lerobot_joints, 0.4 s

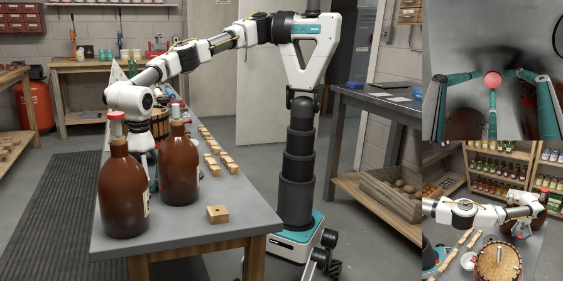R joints 76 24 -86 33 -96 77 74, 719 -247 16, 0 0 -100, -42 91 0, 52, tips 0 -32 199, 29 17 200, -28 17 200. Torso joints 377. Camera 1372 422 508, -79 -51 -33, -54 84 0
{"j1.pos": 76.2, "j2.pos": 24.4, "j3.pos": -85.7, "j4.pos": 33.3, "j5.pos": -96.3, "j6.pos": 77.1, "j7.pos": 74.2, "grip.pos": 30, "thumb_x.pos": 0.0, "thumb_y.pos": -32.0, "thumb_z.pos": 199.5, "index_x.pos": 28.8, "index_y.pos": 16.6, "index_z.pos": 199.5, "middle_x.pos": -28.0, "middle_y.pos": 16.5, "middle_z.pos": 199.7, "t1.pos": 376.8}

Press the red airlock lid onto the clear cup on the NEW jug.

{"j1.pos": 76.0, "j2.pos": 24.2, "j3.pos": -85.7, "j4.pos": 32.9, "j5.pos": -96.3, "j6.pos": 76.9, "j7.pos": 74.0, "grip.pos": 22, "thumb_x.pos": 0.0, "thumb_y.pos": -24.5, "thumb_z.pos": 199.5, "index_x.pos": 23.0, "index_y.pos": 12.6, "index_z.pos": 199.5, "middle_x.pos": -20.8, "middle_y.pos": 11.9, "middle_z.pos": 199.6, "t1.pos": 376.8}
